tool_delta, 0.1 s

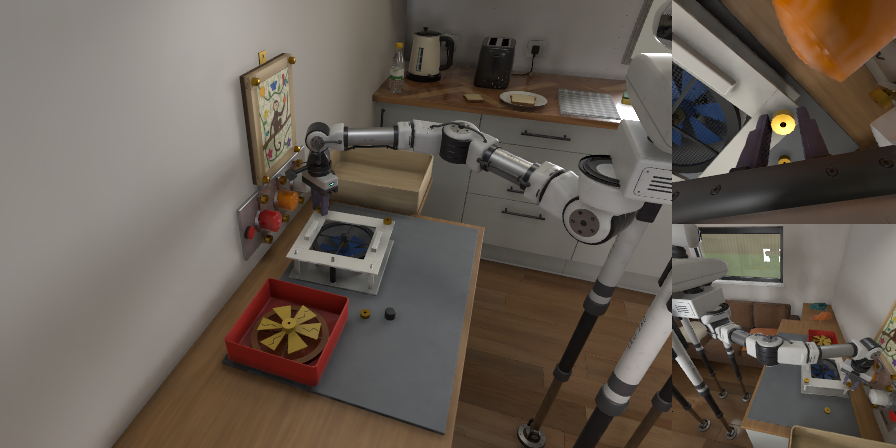R -48 698 1092, 0 100 0, -62 0 79, 30. Base. Camera 798, 0 57 82, 100 0 0

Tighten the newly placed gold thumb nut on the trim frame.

R500500500500500445500 B500500500
